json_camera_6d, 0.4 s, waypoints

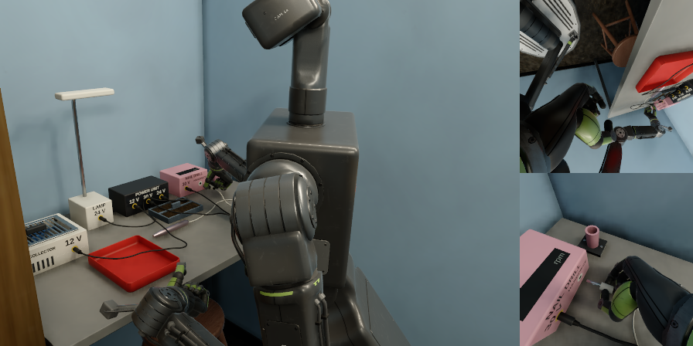R -187 64 1615, -47 78 40, 61 -4 79, 3, tips 18 33 107, 18 57 108, 6 46 62, -10 44 56, -22 42 51. L -159 224 933, 7 -51 86, -13 -86 -50, 14, tips 17 -27 106, 17 -67 107, 7 -44 74, -10 -41 66, -22 -39 59. Base. Camera 624, 2 -94 -33
{"right": {"position": [-0.187, 0.064, 1.615], "rotation": [-0.634, -0.622, 0.460, 0.611, -0.037, 0.791], "gripper": 0.003, "thumb": [0.018, 0.033, 0.107], "index": [0.018, 0.057, 0.108], "middle": [0.006, 0.046, 0.062], "ring": [-0.010, 0.044, 0.056], "little": [-0.022, 0.042, 0.051]}, "left": {"position": [-0.159, 0.224, 0.933], "rotation": [-0.989, 0.077, 0.125, -0.129, -0.859, -0.495], "gripper": 0.014, "thumb": [0.017, -0.027, 0.106], "index": [0.017, -0.067, 0.107], "middle": [0.007, -0.044, 0.074], "ring": [-0.010, -0.041, 0.066], "little": [-0.022, -0.039, 0.059]}, "base": [0.000, 0.000, 0.000]}

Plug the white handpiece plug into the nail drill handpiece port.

{"right": {"position": [-0.195, 0.060, 1.620], "rotation": [-0.633, -0.613, 0.473, 0.620, -0.036, 0.784], "gripper": 0.000, "thumb": [0.019, 0.045, 0.101], "index": [0.020, 0.046, 0.102], "middle": [0.006, 0.046, 0.062], "ring": [-0.010, 0.044, 0.056], "little": [-0.022, 0.042, 0.050]}, "left": {"position": [-0.159, 0.224, 0.933], "rotation": [-0.989, 0.076, 0.125, -0.129, -0.859, -0.496], "gripper": 0.014, "thumb": [0.017, -0.026, 0.106], "index": [0.017, -0.068, 0.107], "middle": [0.007, -0.044, 0.073], "ring": [-0.010, -0.041, 0.065], "little": [-0.021, -0.039, 0.059]}, "base": [0.000, 0.000, 0.000]}
